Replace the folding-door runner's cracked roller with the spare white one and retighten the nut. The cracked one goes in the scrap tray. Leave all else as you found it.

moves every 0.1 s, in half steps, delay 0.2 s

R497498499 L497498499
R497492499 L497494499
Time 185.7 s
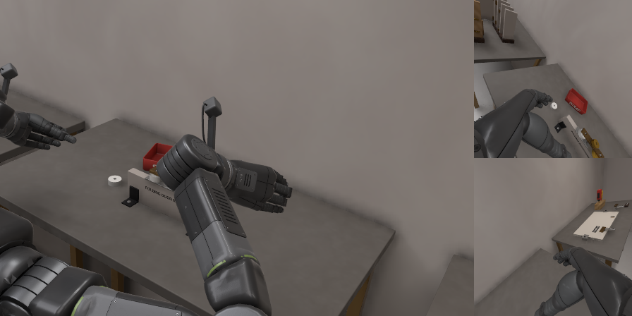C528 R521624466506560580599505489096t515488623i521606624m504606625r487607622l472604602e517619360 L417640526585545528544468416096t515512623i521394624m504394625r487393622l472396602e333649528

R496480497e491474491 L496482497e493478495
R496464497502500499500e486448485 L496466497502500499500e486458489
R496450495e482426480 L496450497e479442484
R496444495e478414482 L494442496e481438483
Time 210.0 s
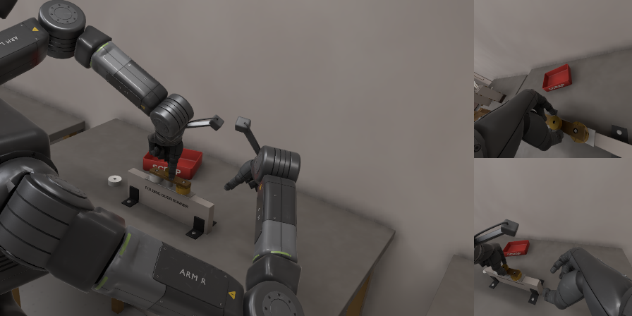C528 R515647504444574536554500584020t515523624i515570626m506544574r490540566l479539560e524637391 L476663537500600500499500400019t515477625i516430625m506457574r491460563l478460557e410580537

L496498500500626500500r500500502l500500501e398490533
L497498499499624498500t500496500i499503500l500500501
L498498501499616498500t500494500i499505500e416512523
L498496501499594498500i500505500e437516517
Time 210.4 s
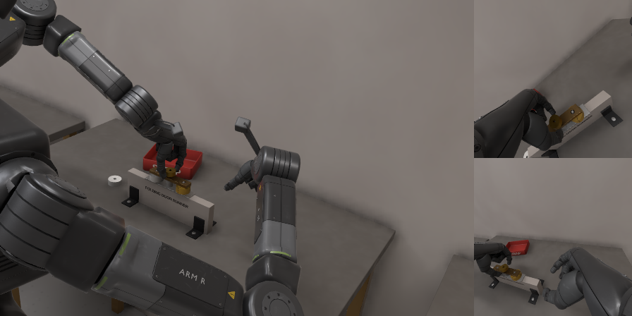C528 R515647504444574536554500584020t515523624i515570626m506544574r490540566l479539560e524637391 L476663537499600500426500432018t515476625i515430625m506457574r491460565l479461559e392578544

L499496503499528498500t501490498i501510498m500500499e471536514
L500498500500458500500t502481494i503519494m500500497r500500497l500500497
L500498500500404500500t502483494i503517494l501500497
L500496500502382499500t501485495i502516495m500500497
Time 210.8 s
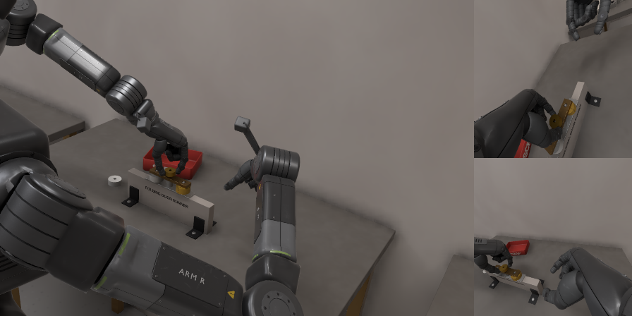C528 R515647504444574536554500584020t515523624i515570626m506544574r490540566l479539560e524637391 L476663537499600500411499454010t515470624i515434625m506457573r491460565l479460559e384582546

L500496500502372499500t502486496i502514496m500500497r499500497l501499498e601508474
L500496500502370499500t502481494i502517494m500500497l500500498
L500496500502372499500m500500497r500500497l500500498
L500496500500370500500t503482495i502516495m500500497r500499497l500500498e602512453
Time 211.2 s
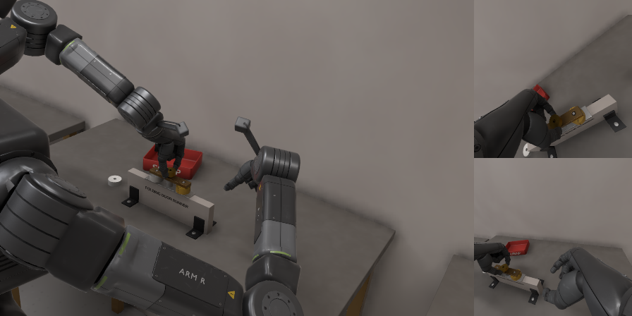C528 R515647504444574536554500584020t515523624i515570626m506544574r490540566l479539560e524637391 L476663537500600500469500405010t514471624i516435625m506457569r490460561l479460555e400585542

L498496501500370500500t503483495i502515496m500500497l500499498
L498494501500370500500t504484495i502514496m500500497r500499497l500499498
L497496499501372502500t504485496i502513496m500500497l500499498
L497496499501374502500t503490498i501509498e563528456
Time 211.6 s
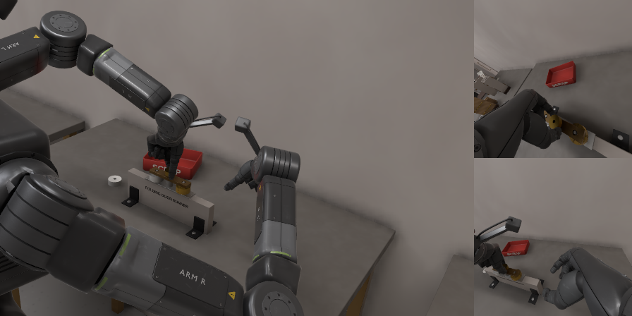C528 R515647504444574536554500584020t515523624i515570626m506544574r490540566l479539560e524637391 L476663537501600500550500413010t514471624i515435625m506457566r490459558l478459553e417589534

L497496499500384500500t501497499i501503499m500500501r500500501l500500501
L499496498499406498500t499500500i500499500e534516473
L497496499499470498500t499501500i500499500
L497496499500540500500t500502500i500499500m500500501
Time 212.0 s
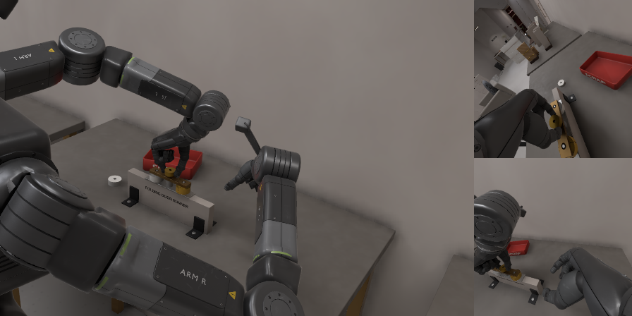C528 R515647504444574536554500584020t515523624i515570626m506544574r490540566l479539560e524637391 L476663537500600500596500471011t514472624i515434625m506457565r490459558l478459553e426594528

L497496499500596500500t501503500i500499500
L497498499500618500500t500504500i500497500
L496498502500626500500t500503500
L496498502500628500500
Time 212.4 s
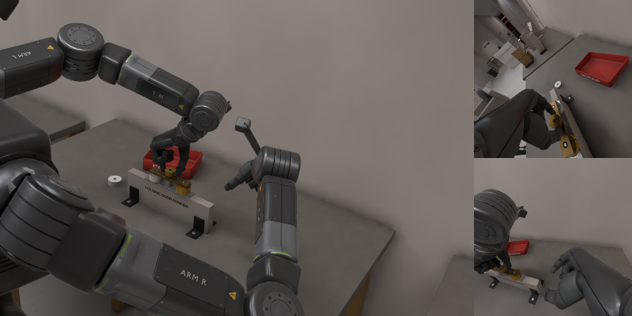C528 R515647504444574536554500584020t515523624i515570626m506544574r490540566l479539560e524637391 L476663537500600500574500433016t514475624i515431626m506457566r490459558l478459553e422589531

L496498502500626500500m500500503r500500502l501501502
L497498499501626502500t501501500m500500505r500500504l501501504
L497498499500626500500m500500506l500500503
L497498499498626501500m500500502r500500504l500500503e402480536
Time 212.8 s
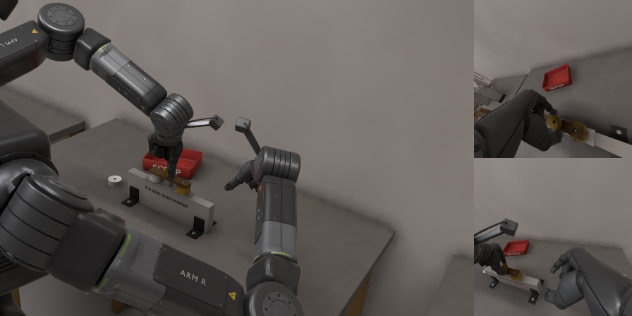C528 R515647504444574536554500584020t515523624i515570626m506544574r490540566l479539560e524637391 L476663537500600500500500400018t514476624i515429626m506457568r490459560l479460555e409582538

L496498500498626501500t501500500m500500502
L497498499500626500500t501497500i500503500m500500503r500501504l501501503
L497500499499616498500t501495500i500506500e412518524
L498498501499594498500e437522517
